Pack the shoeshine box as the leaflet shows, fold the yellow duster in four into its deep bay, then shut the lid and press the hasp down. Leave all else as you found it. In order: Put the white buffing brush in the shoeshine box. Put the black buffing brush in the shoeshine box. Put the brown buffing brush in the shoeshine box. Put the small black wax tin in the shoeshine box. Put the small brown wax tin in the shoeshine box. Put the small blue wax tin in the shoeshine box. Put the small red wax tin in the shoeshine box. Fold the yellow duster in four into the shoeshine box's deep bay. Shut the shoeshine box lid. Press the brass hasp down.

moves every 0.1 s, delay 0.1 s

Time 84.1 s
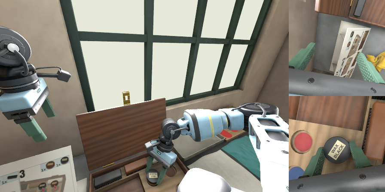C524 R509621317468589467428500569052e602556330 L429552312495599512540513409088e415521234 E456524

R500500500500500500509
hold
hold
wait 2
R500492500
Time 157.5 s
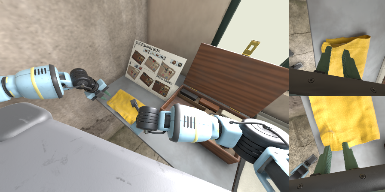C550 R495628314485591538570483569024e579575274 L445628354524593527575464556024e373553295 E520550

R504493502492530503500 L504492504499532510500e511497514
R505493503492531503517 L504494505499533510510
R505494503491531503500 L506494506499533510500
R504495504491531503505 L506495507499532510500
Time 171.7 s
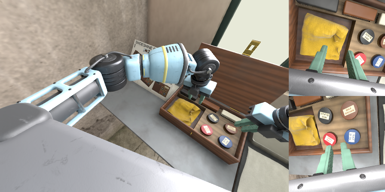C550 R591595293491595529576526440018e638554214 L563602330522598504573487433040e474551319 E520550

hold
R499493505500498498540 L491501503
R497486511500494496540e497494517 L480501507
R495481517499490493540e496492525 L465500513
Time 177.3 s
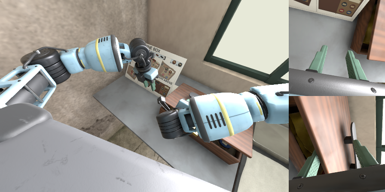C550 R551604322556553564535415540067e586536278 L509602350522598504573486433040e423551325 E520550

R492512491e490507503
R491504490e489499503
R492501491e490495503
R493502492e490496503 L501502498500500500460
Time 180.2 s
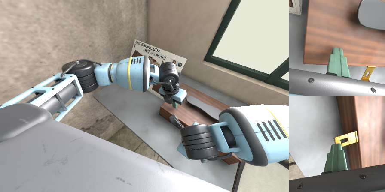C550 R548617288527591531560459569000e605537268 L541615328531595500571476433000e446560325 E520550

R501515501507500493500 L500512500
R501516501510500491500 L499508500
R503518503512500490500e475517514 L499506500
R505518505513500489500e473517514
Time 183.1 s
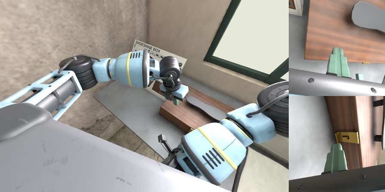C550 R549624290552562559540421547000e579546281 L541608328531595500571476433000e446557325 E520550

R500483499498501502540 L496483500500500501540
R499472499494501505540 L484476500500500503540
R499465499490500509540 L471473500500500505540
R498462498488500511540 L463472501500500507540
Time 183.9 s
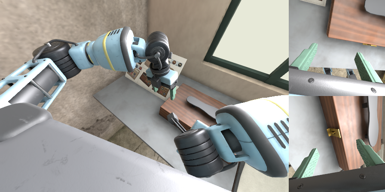C550 R548601288538581544554441561080e597526272 L522590328521598500573484433080e434546327 E520550

L497498500500500501500
R500500500500500500500
R500502500
hold
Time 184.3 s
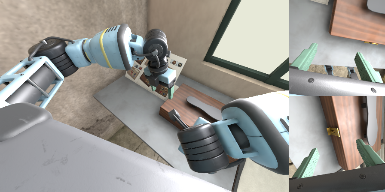C550 R548599288537583542555444563080e599523270 L520589328519598500573485433080e433544327 E520550

hold
hold
R501500501
hold
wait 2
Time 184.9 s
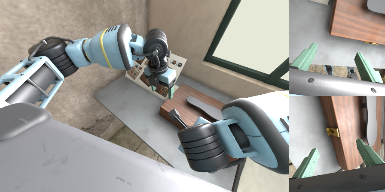C550 R548599288537583542555444562080e599524270 L520589328519598500573485433080e433544327 E520550

hold
hold
hold
hold
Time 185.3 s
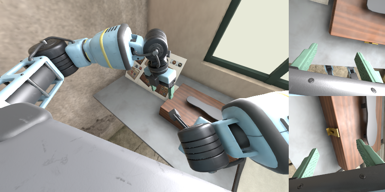C550 R548599288537583542554444562080e599524270 L520589328519598500573485433080e433544327 E520550

hold
hold
hold
hold
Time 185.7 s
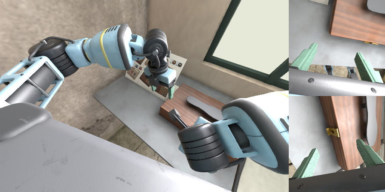C550 R548599288537583542554444562080e599524270 L520589328519598500573485433080e433544327 E520550

done
